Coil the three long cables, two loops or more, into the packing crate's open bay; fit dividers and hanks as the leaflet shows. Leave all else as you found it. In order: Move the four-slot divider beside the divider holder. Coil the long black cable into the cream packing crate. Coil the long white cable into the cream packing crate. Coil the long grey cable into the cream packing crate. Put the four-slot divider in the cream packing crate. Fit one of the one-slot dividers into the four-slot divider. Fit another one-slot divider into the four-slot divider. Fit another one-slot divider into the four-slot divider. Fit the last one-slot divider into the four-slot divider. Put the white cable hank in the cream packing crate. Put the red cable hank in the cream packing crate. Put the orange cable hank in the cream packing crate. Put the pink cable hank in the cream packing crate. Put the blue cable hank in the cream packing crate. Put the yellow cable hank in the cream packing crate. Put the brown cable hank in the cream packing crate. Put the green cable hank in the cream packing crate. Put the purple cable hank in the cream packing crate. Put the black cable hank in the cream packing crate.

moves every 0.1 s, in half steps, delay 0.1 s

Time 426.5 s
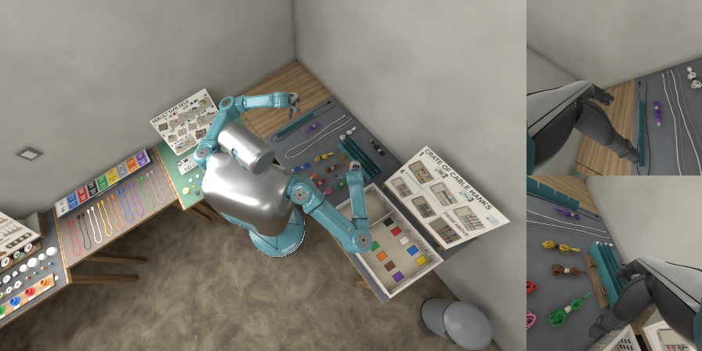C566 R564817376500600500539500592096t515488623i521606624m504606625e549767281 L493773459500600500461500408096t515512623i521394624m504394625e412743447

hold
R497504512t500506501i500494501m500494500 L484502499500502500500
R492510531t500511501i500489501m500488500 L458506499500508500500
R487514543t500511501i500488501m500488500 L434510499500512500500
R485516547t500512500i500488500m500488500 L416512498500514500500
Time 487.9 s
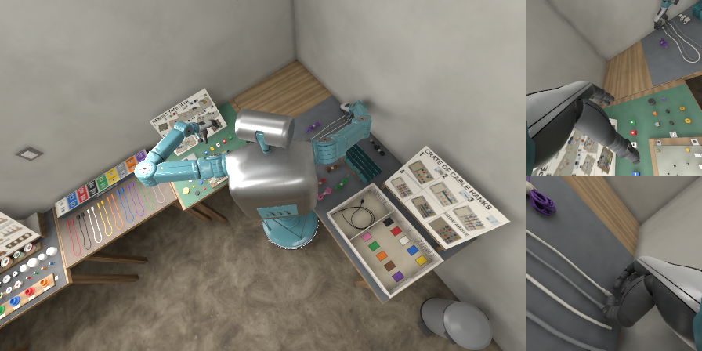C566 R575857498508600504455500589007t518531605i518563607m506543574e573770418 L374781436500600500450500413096t515512623i521394624m504394625e332719351

R500514498t500502501i500497499m500500498
Rt500499503i499500500m500501500
Ri500501500m500500501
hold
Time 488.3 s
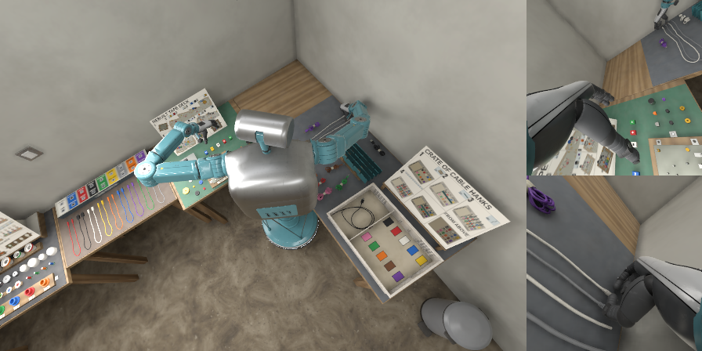C566 R575858498508600504456500590004t518533604i518561607m506543573e572771418 L373781435500600500450500413096t515512623i521394624m504394625e332719351

R500512496t500497503m500500501
R500504496t500496503
R498496494t500496504
R489494491500496504500
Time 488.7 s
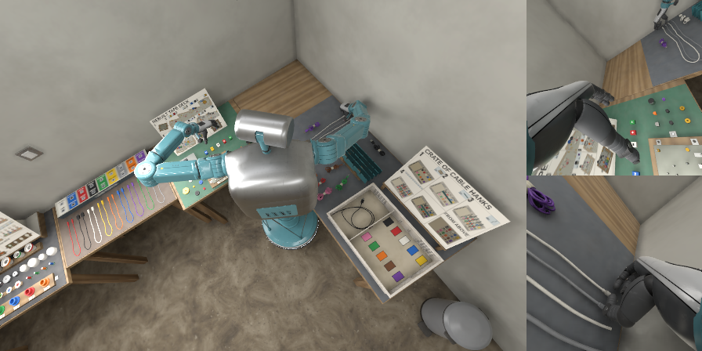C566 R575857498508600504456500590005t517533605i518563608m506543574e572770418 L373781435500600500450500413096t515512623i521394624m504394625e332719351

R483496487499494508500
R485498491
Rt501500500
R500498500t500501498
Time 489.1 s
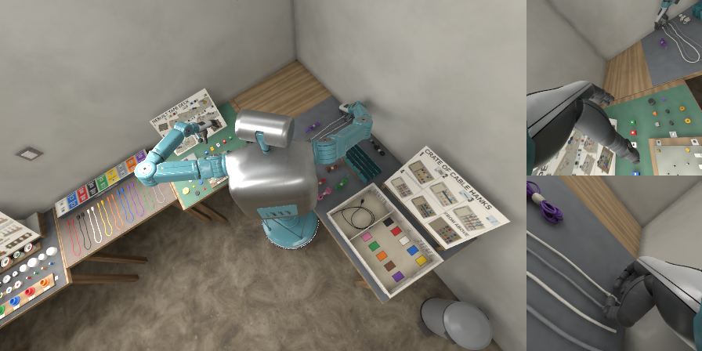C566 R572857496505600503453500588008t517530609i518563608m506543574e574770416 L374781436500600500450500413096t515512623i521394624m504394625e332719351

Rt500502498
hold
R498504504500498500500
R497510510498498502500
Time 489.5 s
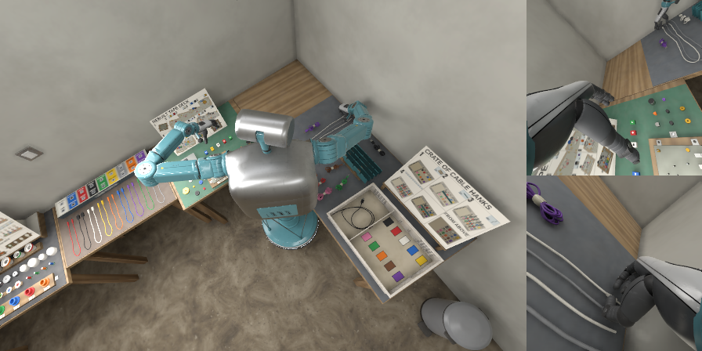C566 R572856496505600503453499588007t517531607i518563608m506543574e575769416 L373781436500600500450500413096t515512623i521394624m504394625e332719351

R493508513498496500500
R493504515502496496500
R497502516504496494500
R499504516504498494500
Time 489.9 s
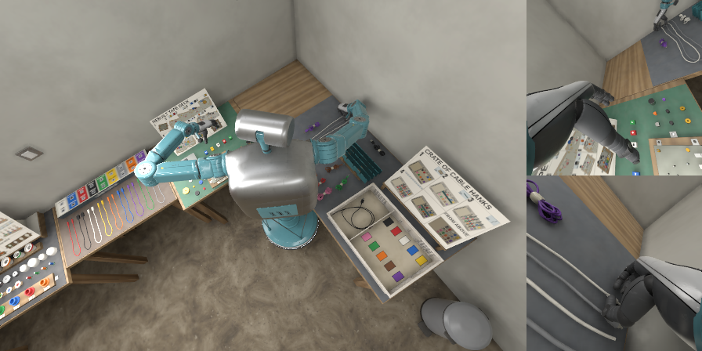C566 R571858499505600503451500587007t518531607i518563608m506543574e570772419 L373781436500600500450500413096t515512623i521394624m504394625e332719351

R503506512504500494500
R505506508502502496500
R506508504502502498500
Rt499502499
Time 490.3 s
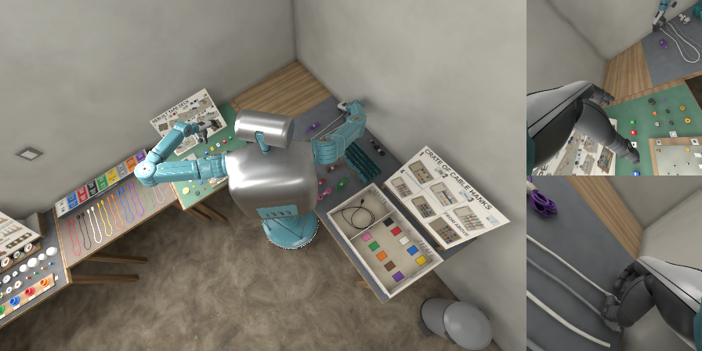C566 R571858501509599505451500587008t519530607i518563608m506543574e567772421 L373781435500600500450500413096t515512623i521394624m504394625e332719351

Rt498502499
hold
hold
Rt497502499
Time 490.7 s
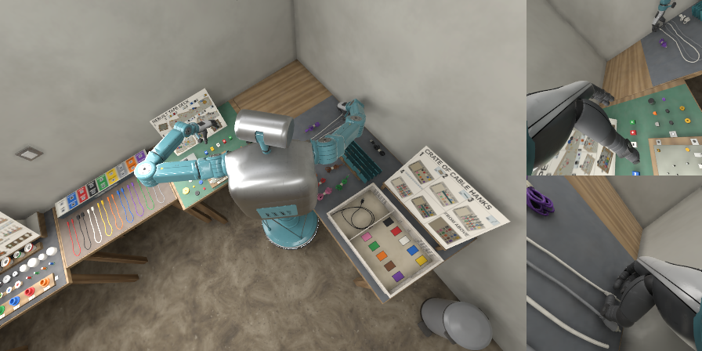C566 R571858502510599505451500587007t519531606i518563608m506543574e566772422 L373781435500600500450500413096t515512623i521394624m504394625e332719351

Rt497502500
R504502498t496501500
R504496498
R500496504502498500500
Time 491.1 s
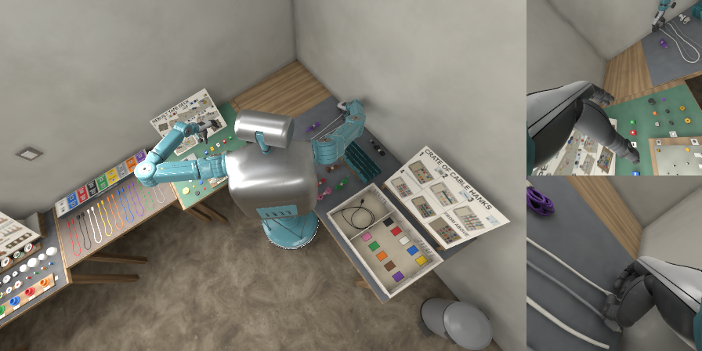C566 R571858502510599505451500587006t518533606i518563608m506543574e567772421 L373781436500600500450500413096t515512623i521394624m504394625e332719351

R495496508502496498500
R493500511502496498500t501499500
R497502510502496498500
R499506510t502499500
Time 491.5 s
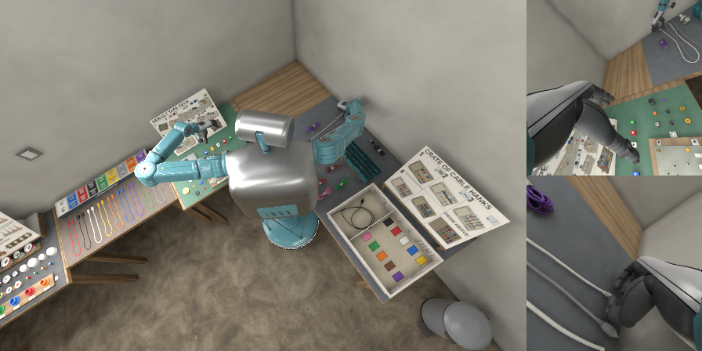C566 R571858503511599506449500586006t516532606i518563608m506543574e566772422 L373781436500600500450500413096t515512623i521394624m504394625e332719351

R502506506502498498500
R500506502t501500501
hold
hold
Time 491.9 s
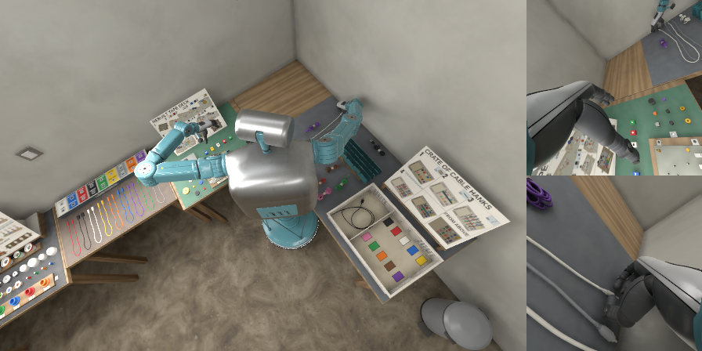C566 R571859505512599508448500585006t517532606i518563608m506543574e561774425 L373781436500600500450500413096t515512623i521394624m504394625e332719351

hold
hold
R500502500
hold
R500504500
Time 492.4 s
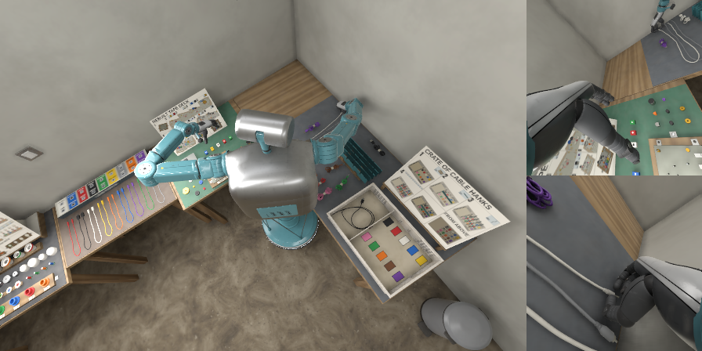C566 R571859505512599508448500585006t517532607i518563607m506543574e560774425 L374781436500600500450500413096t515512623i521394624m504394625e332719351

Ri500500501
R500500500
Rt500499500
hold
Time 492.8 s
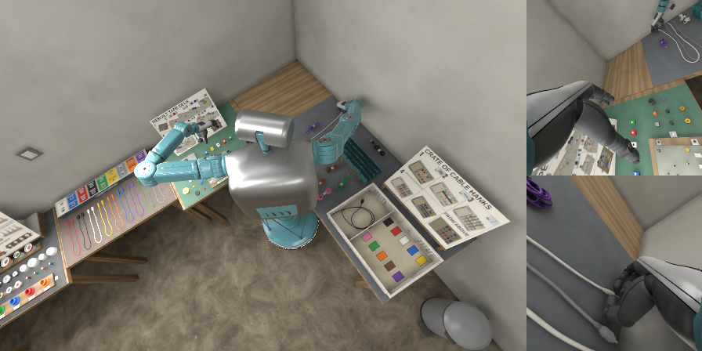C566 R571859505512599508448500585006t518532607i518562607m506543574e559774425 L373781436500600500450500413096t515512623i521394624m504394625e332719351

Ri499500501
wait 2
Rt500502500i500498500
R500502498t500505500i500495500
Ri501495500
Ri501495500
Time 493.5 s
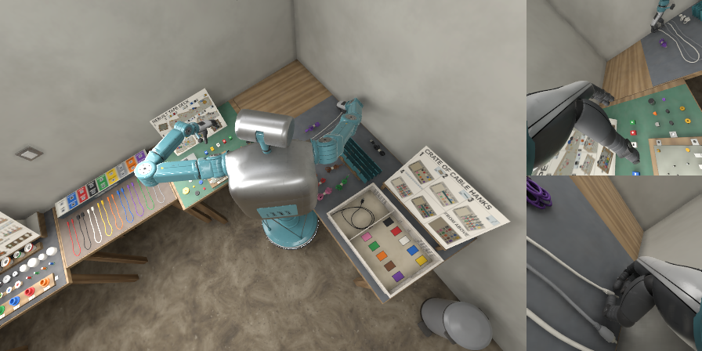C566 R571859505512599508448500585004t517533606i518560608m506543574e560774425 L373781436500600500450500413096t515512623i521394624m504394625e332719351

Rt500502500i500495500
Rt500497500i500499500
Rt500500499i500498499m500500499
Rt501503497i501497497m500500497
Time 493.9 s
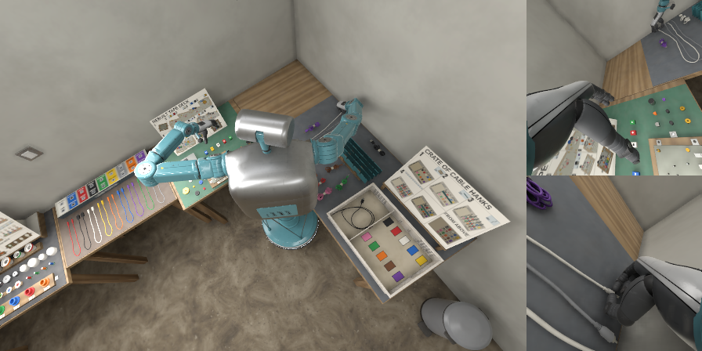C566 R571859505512599508448500585000t517535607i519556608m506543574e561774425 L373781436500600500450500413096t515512623i521394624m504394625e332719351

Rt501505498i501495498
Rm500500497
Rm500500497
Rm500500497
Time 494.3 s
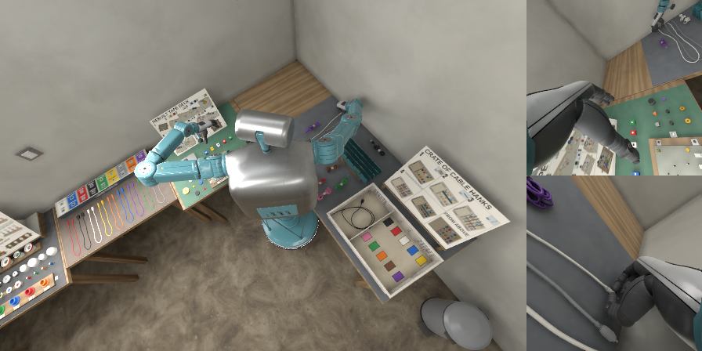C566 R571859505512599508448500585000t518536605i519555607m506544572e561774425 L374781436500600500450500413096t515512623i521394624m504394625e332719351

Rt500504498i501495498m500500497
R500500500m500500497
R500494500m500500497
R500488500500498500500t500503499i500497499m500500497
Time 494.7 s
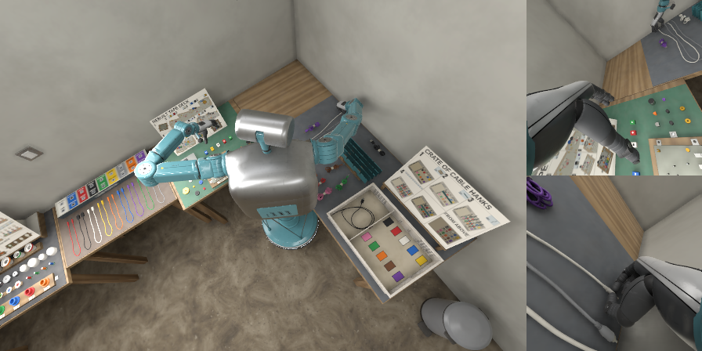C566 R571859505512599508448500585000t518536606i519554607m506544568e561774425 L373781436500600500450500413096t515512623i521394624m504394625e332719351

R498474496502492504500t500501500i500498499m500501498
R489460491507484508500m500501500
R477442482511474509500t500502499m500500502
R462428469515468511500
